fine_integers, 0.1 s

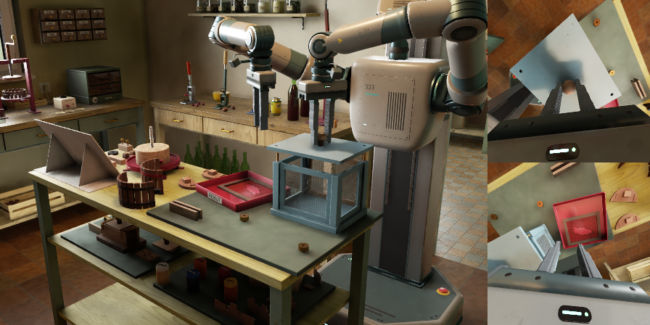R 509 -230 261, -1 0 -100, -54 -84 0, 44. L 507 -16 248, 1 0 -100, 89 -46 1, 32. Base. Camera 1662 681 611, -72 -62 -31, -65 76 -1
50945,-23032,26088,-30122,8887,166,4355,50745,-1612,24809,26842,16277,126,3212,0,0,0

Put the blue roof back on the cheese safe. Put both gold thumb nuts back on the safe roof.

57556,-20296,25881,-30855,5963,32,4355,49796,-2064,23548,26841,16264,30,1505,5,-1,-3
